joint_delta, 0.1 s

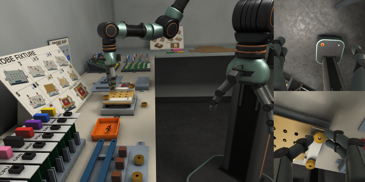R joints 22 17 73 16 -96 109, 534 -364 85, 0 0 -100, -40 -92 0, 21, tips 0 -20 145, 12 17 146, -12 19 146. L joints 13 -10 94 -10 -106 89, 484 182 114, 0 0 -100, 0 -100 0, 126, tips 0 75 145, 12 -74 147, -12 -74 147. Torso joints 880. Base. Camera 941 364 348, -56 -75 -35, -79 61 -5

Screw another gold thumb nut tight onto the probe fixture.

R493498547501462433510t500495500i500509500m500504500 L500501500501500500500 B500500500
